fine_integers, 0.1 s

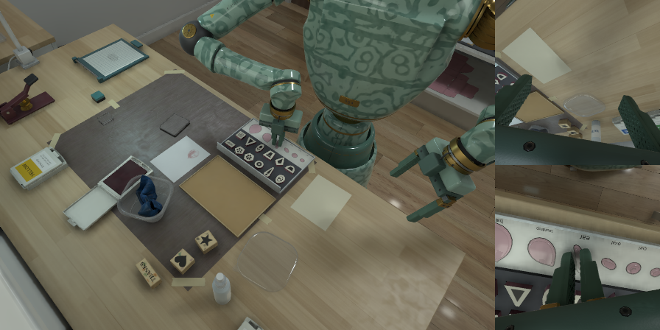R 326 -147 16, 0 0 -100, -19 98 0, 8. L 467 196 177, 21 -36 -91, 86 50 0, 100. Base. Camera 951 60 753, -54 -26 -80, -46 89 2
32559,-14705,1605,-2926,31231,6,793,46657,19626,17678,13760,23892,-2962,10023,0,0,0

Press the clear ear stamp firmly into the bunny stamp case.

32605,-14696,1853,-2920,31234,-4,529,46677,19612,17695,13760,23890,-2958,10023,-1,-10,-2
